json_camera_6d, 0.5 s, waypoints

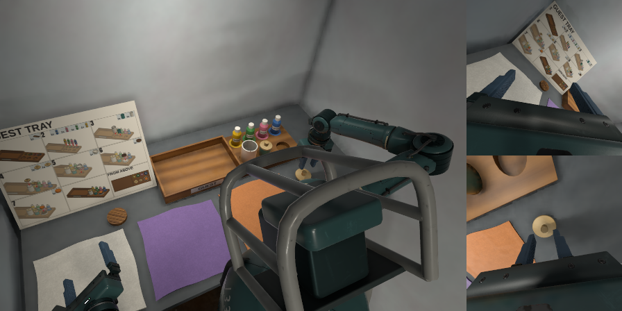R 265 32 1118, -9 66 74, 95 -17 26, 36. L -344 258 731, -53 -49 69, 68 -73 1, 110. Base. Camera 903, 8 -66 -74
{"right": {"position": [0.265, 0.032, 1.118], "rotation": [-0.305, -0.729, 0.613, 0.949, -0.175, 0.264], "gripper": 0.036}, "left": {"position": [-0.344, 0.258, 0.731], "rotation": [-0.498, -0.479, -0.723, 0.683, -0.730, 0.013], "gripper": 0.110}, "base": [0.000, 0.000, 0.000]}

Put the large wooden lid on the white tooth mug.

{"right": {"position": [0.262, 0.061, 1.151], "rotation": [-0.313, -0.727, 0.611, 0.946, -0.181, 0.269], "gripper": 0.036}, "left": {"position": [-0.344, 0.258, 0.731], "rotation": [-0.498, -0.479, -0.723, 0.683, -0.730, 0.013], "gripper": 0.110}, "base": [0.000, 0.000, 0.000]}
